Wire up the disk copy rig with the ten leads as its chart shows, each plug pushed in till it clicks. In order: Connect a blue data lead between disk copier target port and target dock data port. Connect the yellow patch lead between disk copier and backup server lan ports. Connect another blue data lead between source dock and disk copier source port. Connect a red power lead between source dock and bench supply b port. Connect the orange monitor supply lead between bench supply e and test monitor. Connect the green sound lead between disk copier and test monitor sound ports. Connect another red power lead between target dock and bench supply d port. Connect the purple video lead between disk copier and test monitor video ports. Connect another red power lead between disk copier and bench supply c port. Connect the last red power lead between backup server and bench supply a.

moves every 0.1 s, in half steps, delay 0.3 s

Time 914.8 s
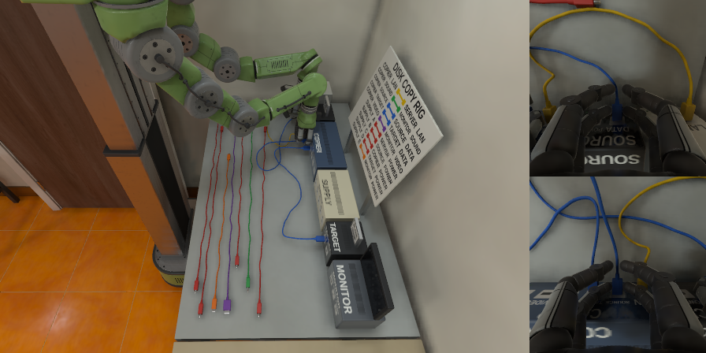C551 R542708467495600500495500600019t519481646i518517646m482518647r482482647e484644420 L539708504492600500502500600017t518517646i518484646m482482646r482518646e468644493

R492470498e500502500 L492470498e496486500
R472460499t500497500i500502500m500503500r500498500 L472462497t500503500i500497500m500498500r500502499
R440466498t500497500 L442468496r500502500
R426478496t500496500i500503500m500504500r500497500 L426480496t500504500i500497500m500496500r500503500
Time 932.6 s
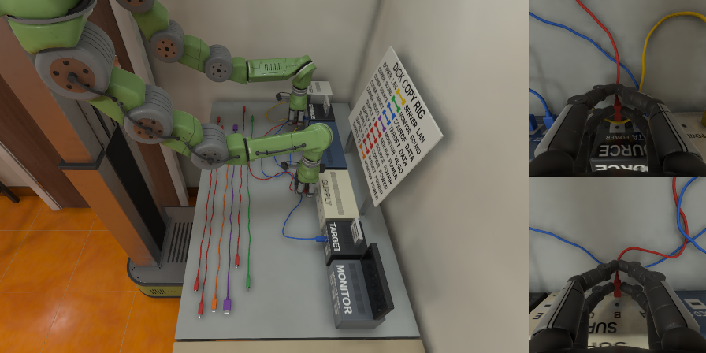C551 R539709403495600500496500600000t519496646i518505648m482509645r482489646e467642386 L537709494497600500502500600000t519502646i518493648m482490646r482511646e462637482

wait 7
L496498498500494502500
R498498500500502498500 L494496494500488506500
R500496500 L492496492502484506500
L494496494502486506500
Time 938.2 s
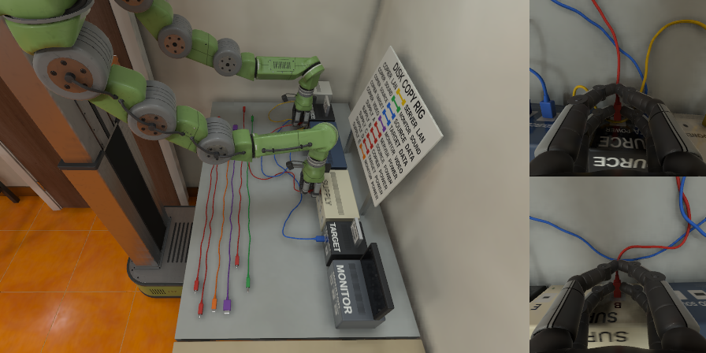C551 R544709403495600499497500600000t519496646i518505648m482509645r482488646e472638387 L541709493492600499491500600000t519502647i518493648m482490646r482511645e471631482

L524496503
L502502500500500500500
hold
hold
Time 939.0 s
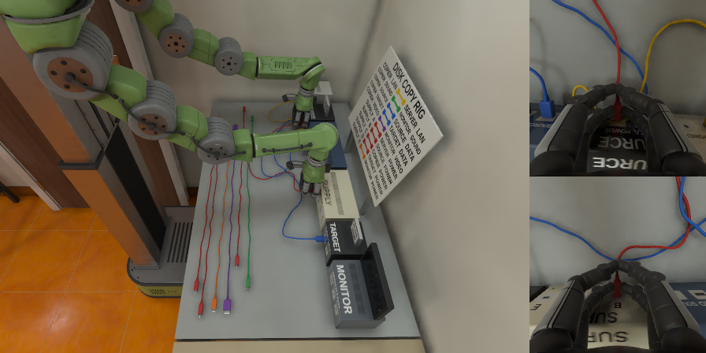C551 R544709403495600500497500600000t519496646i518505648m482509645r482488646e472638387 L541709493491600499490500600000t519502647i518493648m482490646r482511645e472631482

L508500500
L512500500
L516500501
L518500501
L522500501
L524500501
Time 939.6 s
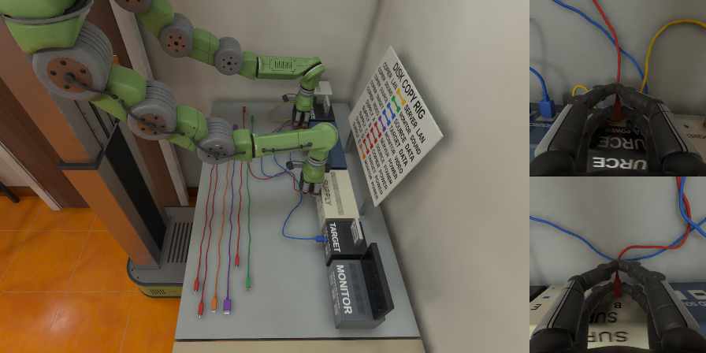C551 R544709403495600499497500600000t519496646i518505648m482509645r482488646e472638387 L541709493490600499490500600000t519502647i518493648m482490646r482511645e473630483

L526498501r500455466
L502500500500500498500
hold
hold
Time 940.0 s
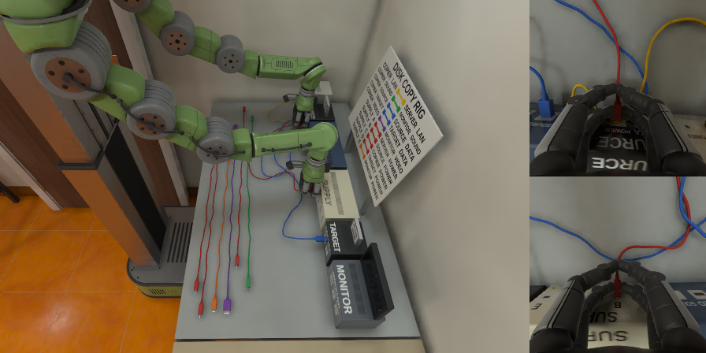C551 R544709403496600499497500600000t519496646i518505648m482509645r482488646e472637387 L541710493490599499490500599000t519502646i518493648m482490646r482511645e475629483

L504500498500502500500
hold
hold
L506498498
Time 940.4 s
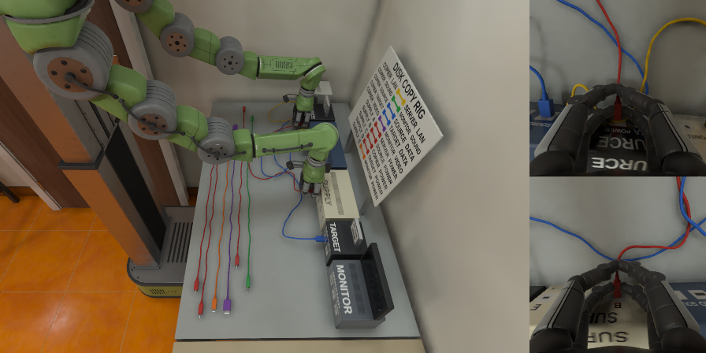C551 R544709403495600499498500600000t519496646i518505648m482509645r482488646e472638387 L541710493490600499490500599000t518501646i518493648m482490646r482511645e473630483

L508498498
L512498498
L514498498
L516498499
L520498501
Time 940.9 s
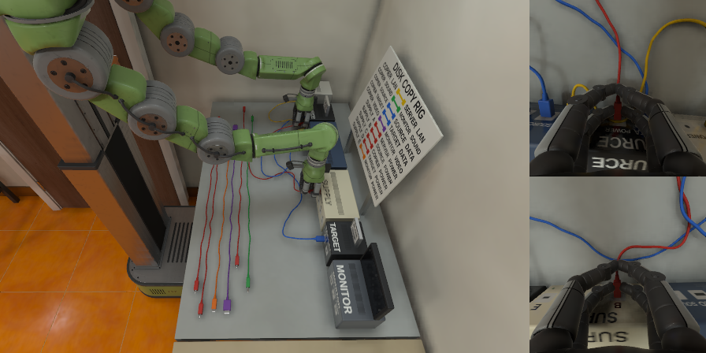C551 R544709403495600499497500600000t519496646i518505648m482509645r482488646e472638387 L541710493490599499490500599000t518501646i518493648m482490646r482511645e473630483

L522498501
L524496501502502496500
L526496501
L502502500500500500500
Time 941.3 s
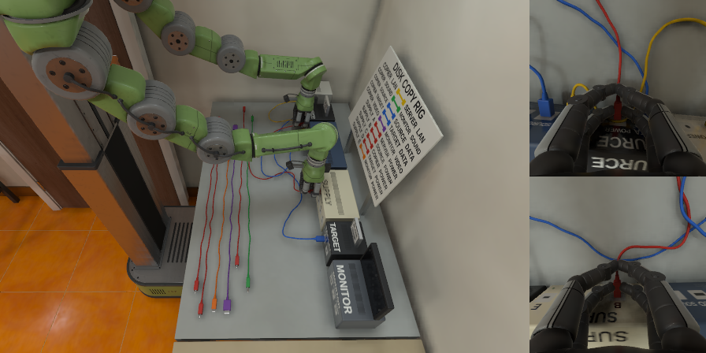C551 R544709403495600499497500600000t519496646i518505648m482509645r482488646e472638387 L541710493489599499490500599000t518501646i518493648m482490646r482511645e475629483

L502498500500500500500
hold
hold
hold
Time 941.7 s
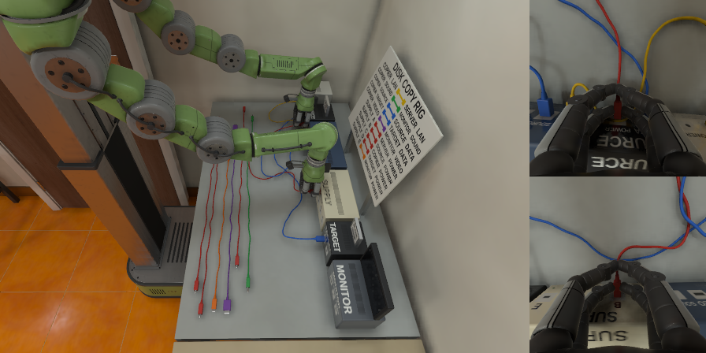C551 R544709403495600500497500600000t519496646i518505648m482509645r482488646e472638387 L541710493490599499490500599000t518501646i518493648m482490646r482511645e474629483

hold
hold
hold
hold
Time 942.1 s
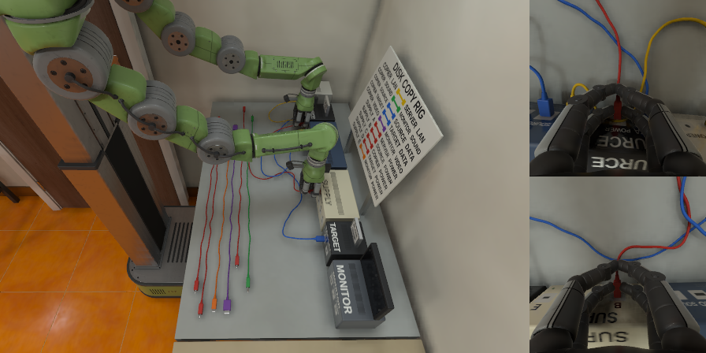C551 R544709403495600499497500600000t519496646i518505648m482509645r482488646e472638387 L542710493489599499490500599000t518501646i518493648m482490646r482511645e474629483

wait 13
L496498498500502496500
L486498498
L478500497
R502500498 L468504497
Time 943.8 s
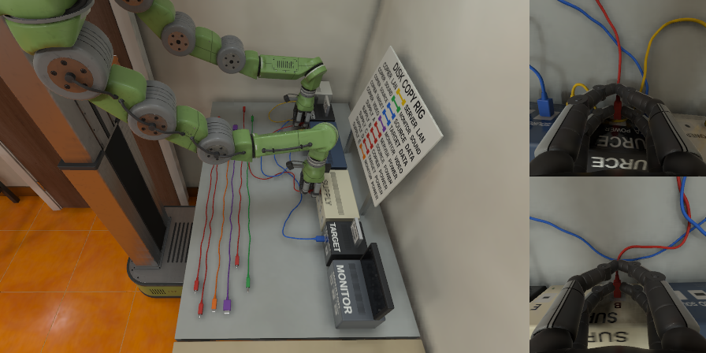C551 R544709403495600499497500600000t519496646i518505648m482509645r482488646e472638387 L541710493490599499490500600000t518501646i518493648m482490646r482511645e474629483

L460506497
L458510497
L460514497
L468512499
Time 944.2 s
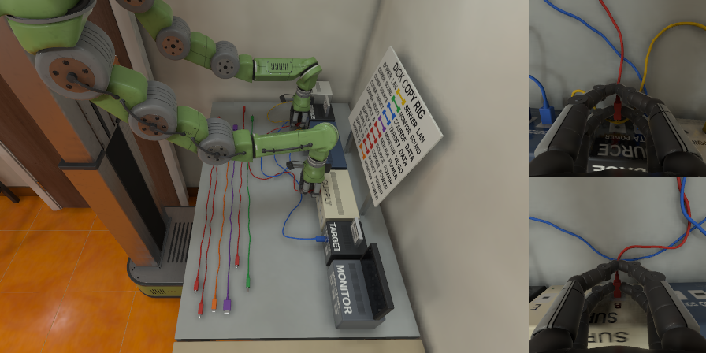C551 R544709403495600499497500600000t519496646i518505648m482509645r482488646e472638387 L536710493491600499491500600000t518501646i518493648m482490646r482511646e466635482

L480508499
hold
hold
hold
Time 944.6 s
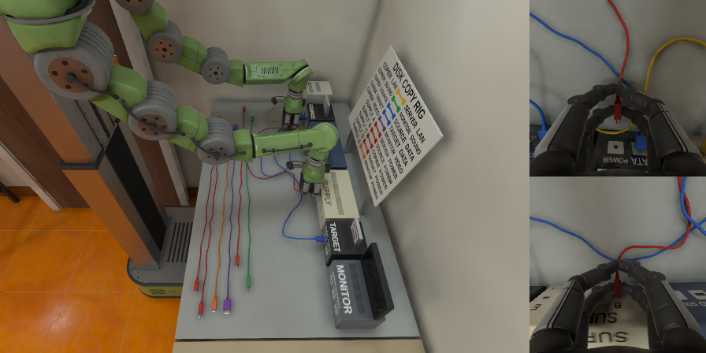C551 R544709403495600499497500600000t519496646i518505648m482509645r482488646e472638387 L530712493491600499491500600000t518501646i518493648m482490646r482511646e460639481

L496480500500502502500
L496462500500504502500
L502452500500506502500
L510456500500506502500
L528470503500506502500
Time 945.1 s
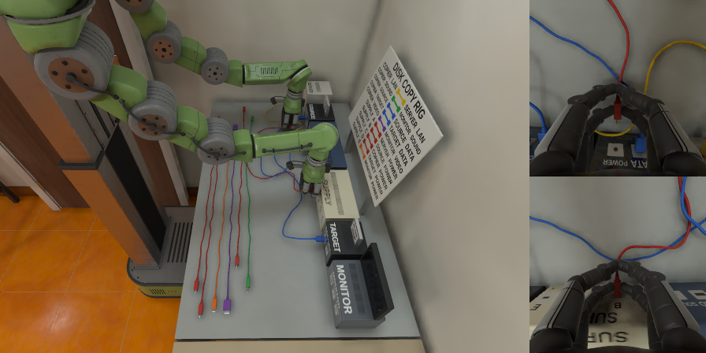C551 R544709403495600499497500600000t519496646i518505648m482509645r482488646e472638387 L529710493491600499492500600000t518501646i518493648m482490646r482511646e459639481

L542490503500506502500
L538508503500504502500
L526520503500502502500t500469476i500546462m500544466r500458469
L512526500500502500500t500475482i500539471m500538475r500464477
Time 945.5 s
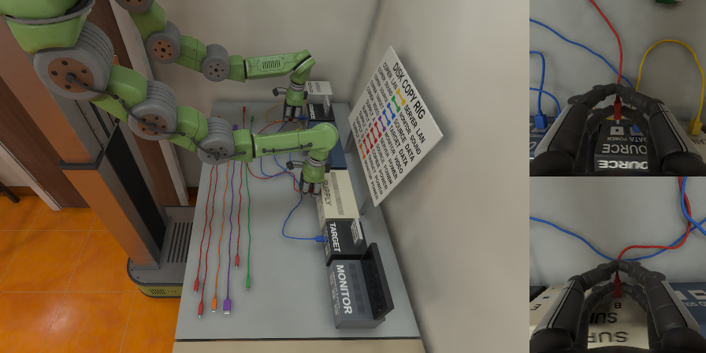C551 R544709403495600499497500600000t519496646i518505648m482509645r482488646e472638387 L533703493490599500496500600000t518501646i518493648m482490646r482511646e465634482

L506524500t500481487i500531480m500531483r500472485
L500514498t500488492i500522487m500522489r500480491
L500504500t500495496i500511494m500513495r500490496
Lt500499499i500504498m500507498r500496499
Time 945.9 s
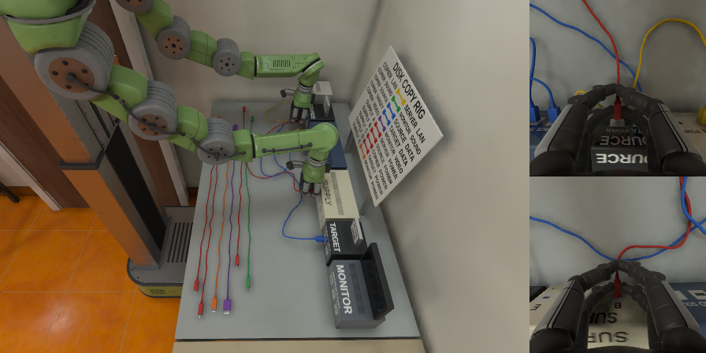C551 R544709403495600499497500600000t519496646i518505648m482509645r482488646e472638387 L538707494488599500498500600000t518501646i518493648m482490646r482511646e470632483

Lt500499499i500504498
Lt500499498i500504498r500494498
Lm500507497
hold
